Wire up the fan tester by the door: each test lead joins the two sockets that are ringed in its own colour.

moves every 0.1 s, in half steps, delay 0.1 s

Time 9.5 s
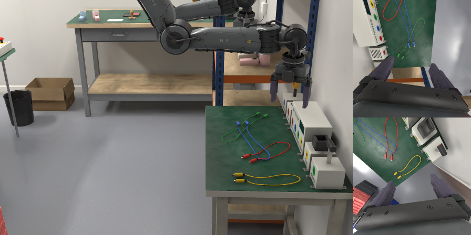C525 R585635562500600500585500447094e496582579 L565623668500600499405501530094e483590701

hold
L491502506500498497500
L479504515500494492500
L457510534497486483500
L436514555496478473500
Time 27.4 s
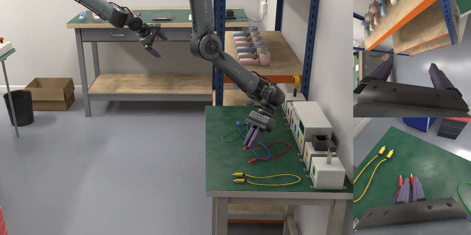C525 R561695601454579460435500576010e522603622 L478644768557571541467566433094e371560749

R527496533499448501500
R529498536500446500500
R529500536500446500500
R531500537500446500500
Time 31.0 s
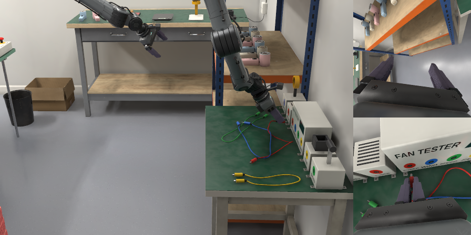C525 R606695653561579495493499400010e538592599 L477644768557571541467566433094e371560749

R518500499
R513500499
R516498499501500499500
R518496499
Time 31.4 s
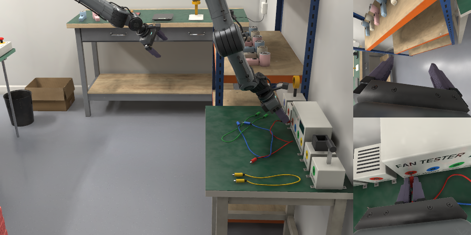C525 R611695653561579495493499400010e540592600 L478644768557571541467566433094e371560749

R521496499500500497500
R525494497500500494500
R530492496500502494500
R535490496500502492500
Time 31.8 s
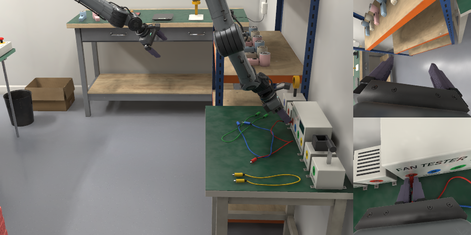C525 R612695653561579496493500400010e540592600 L477644768557571541467566433094e371560749

R538488496
R540486495500502492500
R541486496
hold
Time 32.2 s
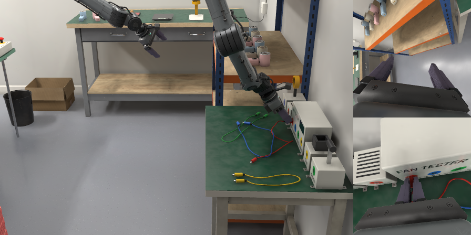C525 R613695653561579495493500400011e541591601 L476644768557571541466566433094e371560749

R541486496502502490500
hold
R538486496
R530490496501502493500
R518494499500502494500
R506498500500500497500
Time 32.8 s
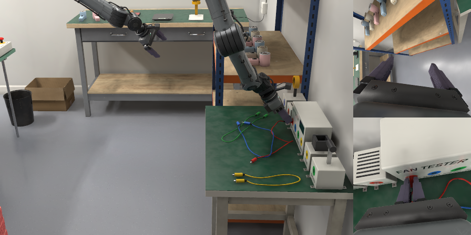C525 R613695653561579496493500400011e541591601 L477644768557571541467566433094e371560749

R497500500500500500500
R496502501
hold
hold
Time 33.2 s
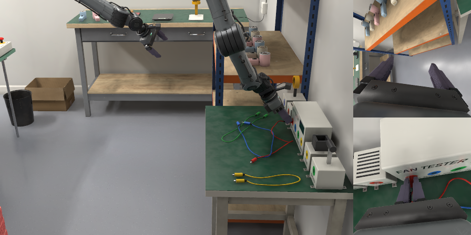C525 R613695653562579495493500400011e541592601 L478644768557571541467566433094e371560749

R496502501500500500510
hold
hold
hold
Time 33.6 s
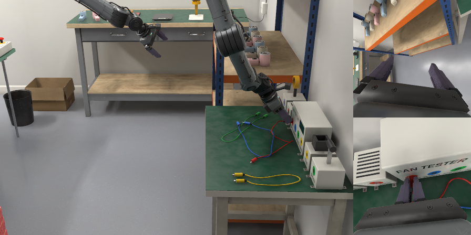C525 R613695653562578495493500400018e541592601 L478644768557571541467566433094e371560749

hold
hold
R497494500501500501509
R490486501
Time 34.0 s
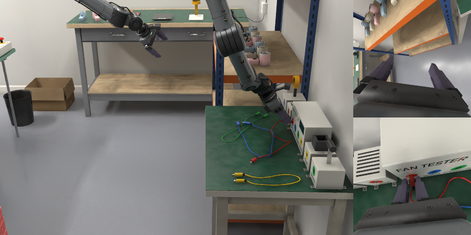C525 R613695653562578495493500400027e540592601 L478644768557571541467566433094e371560749

R480476494500502500500
R470464487499508499500
R459462467499518499500
R455470443499532499500
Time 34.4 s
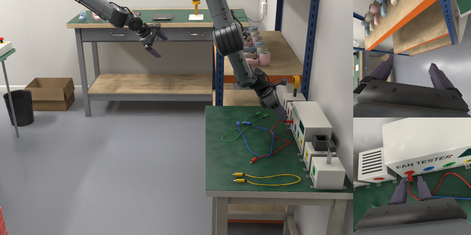C525 R607688651562578493488500401030e539590596 L478644768557571541467566433094e371560749

R451478422500544497500e463496477
R450484412500552497500
R450488409499554499500
R453488412497556497500
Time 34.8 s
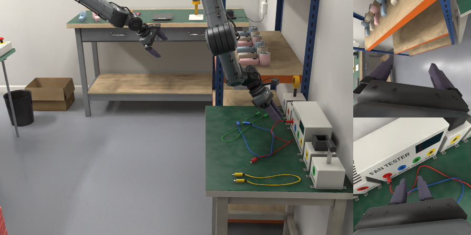C525 R596684634557578473456500410030e532588590 L477644768557571541467566433094e371560749

R451490416497556497500
R453494420497556497500
R457496425497556497500
R460496433496554499500
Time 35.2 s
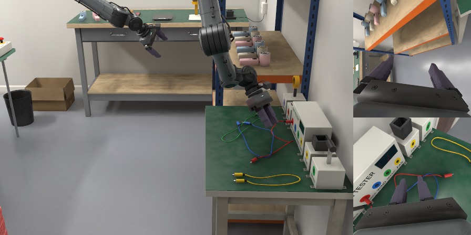C525 R586682615541576450423500436030e527588588 L477644768557571541467566433094e371560749

R460498439496554499500
R464502443496556499500
R465504450497554500500
R469506457497554500500
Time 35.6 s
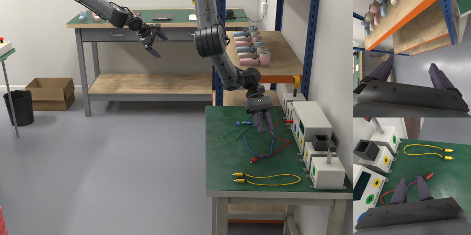C525 R577682602518575436404500473030e523589590 L478644768557571541467566433094e371560749

R472508463497554500500
R476510470497554500500
R476514476496554501500
R479514481496554501500e512524550
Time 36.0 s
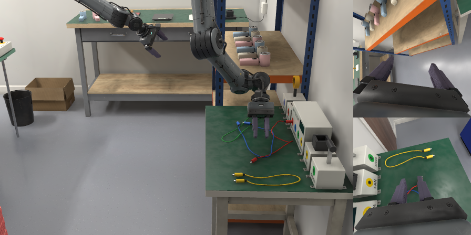C525 R571684594490573433401500515030e520593596 L478644768557571541467566433094e371560749

R482516484497554500500e518524552
R485518487497554500500e521520553
R486520491497548503500
R489524494497540503500
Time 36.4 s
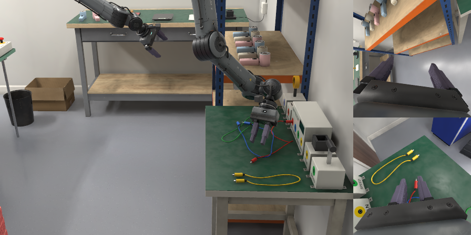C525 R567688591463572441415500553030e524598607 L478644768557571541467566433094e371560749

R492526497499528501500
R496522499500514500500
R500514500
hold
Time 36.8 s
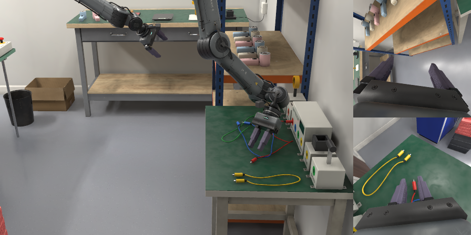C525 R565693591452571448426500568030e528601617 L478644768557571541467566433094e371560749

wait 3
R500500500
hold
hold
R500510500500500500495
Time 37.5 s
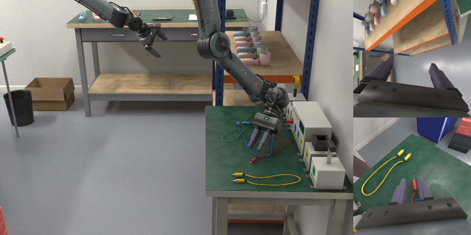C525 R565693591453571448426500567030e528601618 L478644768557571541467566433094e371560749

R499520499
R499530501
R497538500
R499538501
